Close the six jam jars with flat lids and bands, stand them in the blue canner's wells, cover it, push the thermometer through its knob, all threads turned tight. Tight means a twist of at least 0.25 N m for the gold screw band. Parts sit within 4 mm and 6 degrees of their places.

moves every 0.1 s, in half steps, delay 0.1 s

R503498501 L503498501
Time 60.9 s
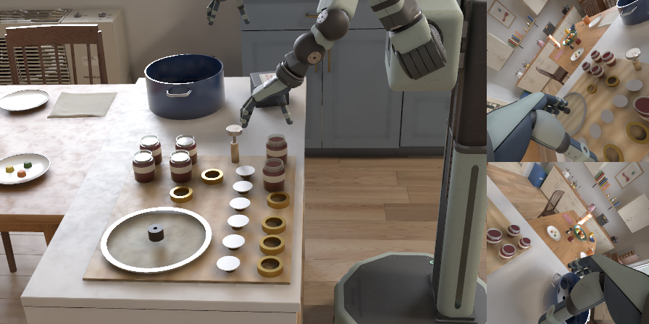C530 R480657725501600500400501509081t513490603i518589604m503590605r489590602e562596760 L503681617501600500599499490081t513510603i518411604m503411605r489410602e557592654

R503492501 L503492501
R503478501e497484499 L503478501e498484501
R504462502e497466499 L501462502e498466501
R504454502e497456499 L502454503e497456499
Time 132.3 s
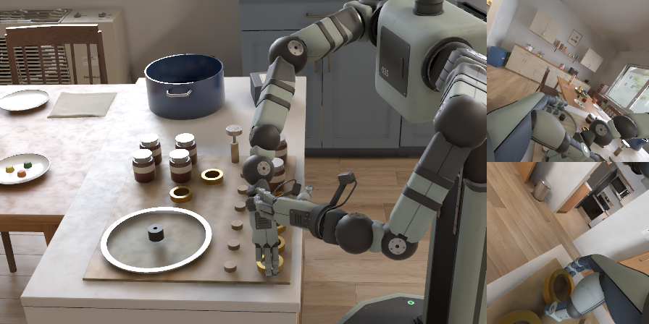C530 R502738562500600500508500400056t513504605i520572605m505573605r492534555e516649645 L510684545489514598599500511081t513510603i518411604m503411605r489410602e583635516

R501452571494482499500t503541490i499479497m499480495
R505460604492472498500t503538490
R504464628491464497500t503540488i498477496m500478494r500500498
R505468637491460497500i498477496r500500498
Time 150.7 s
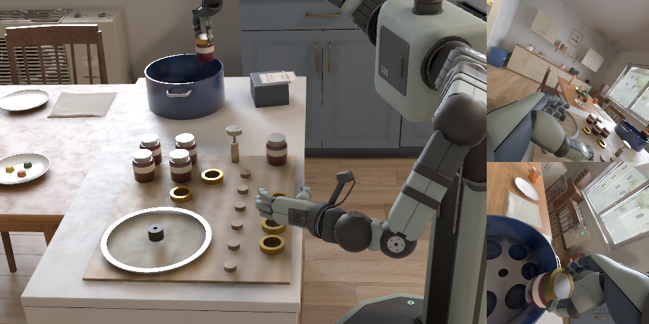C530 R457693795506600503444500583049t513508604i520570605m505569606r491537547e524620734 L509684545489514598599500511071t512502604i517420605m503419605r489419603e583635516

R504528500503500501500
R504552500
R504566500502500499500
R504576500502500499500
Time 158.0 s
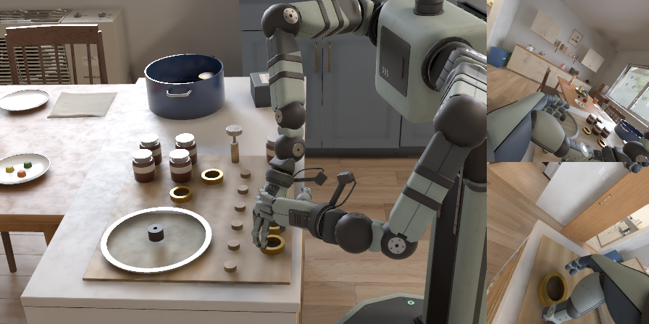C530 R504738582500600500441500419067t513500604i520580606m505579605r492534555e514636648 L509684545489514598599500511071t512502604i517420605m503419605r489419603e583635516

R501520502t500506500i500496500m500495500
Rt499506500i500496500m500495500
R502502503t499506500i500496500m500495500
Rt500505500i500496500m500495500
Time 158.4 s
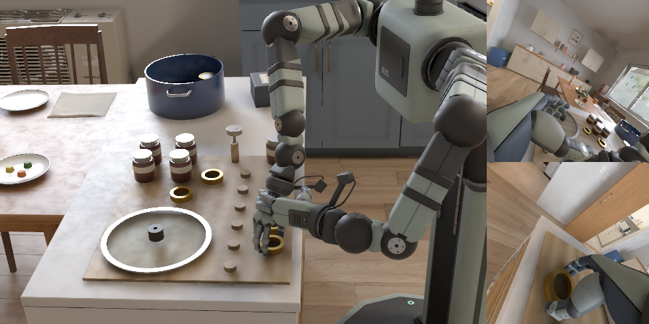C530 R504740582500600500441500419055t513506604i520575605m505574605r492534555e514638648 L509684545489514598599500511071t512502604i517420605m503419605r489419603e583635516

Rt500499500i500496500m501500500
Rt500499500i500496500
Rt500508500i500498500m500496500
R501490502t502525497i499491500m499489499r500500498
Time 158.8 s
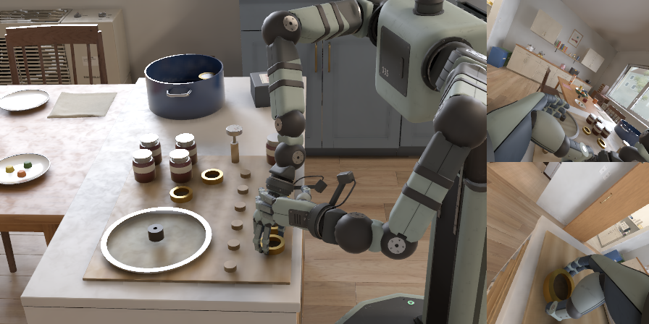C530 R504740582500600500441500419054t512506604i520572605m506573605r492534555e514638648 L509684545489514598599500511071t512502604i517420605m503419605r489419603e583635516

R503480505498498501500t503539490i499484498m499482496
R504468517498494501500t503540488i499481498m499480495r500500497
R504462536498486501500t503540487i499478497m500478494
R502460570497474502500m500477494r500500498
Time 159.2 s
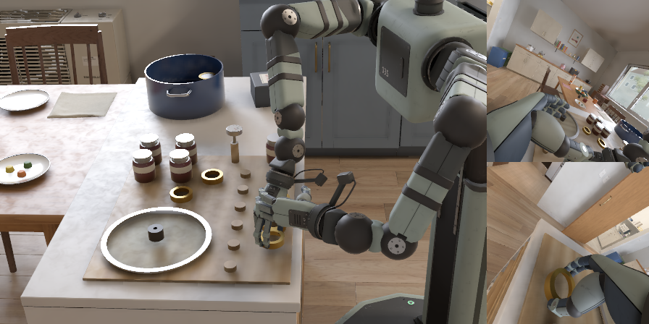C530 R504735585500600500445499416050t513510605i521572605m505573605r492534553e513632652 L509684545489514598599500511071t512502604i517420605m503419605r489419603e583635516

R502464603495462503500r500500498
R504468628492452503500r500500498e463460624
R506470639491446501500e470472641
R507472640491446501500i497479497r500500498e482478642
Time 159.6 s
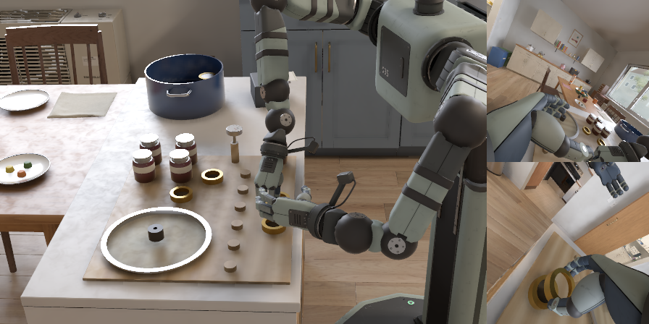C530 R505728609498600494475494403050t512510605i521572605m505573605r492534550e506623676 L509684545489514598599500511071t512502604i517420605m503419605r489419603e583635516

R508472638491444501500
R508470638490444499500
R507470640489444498500i497478497r500501498
R507472640491444497500
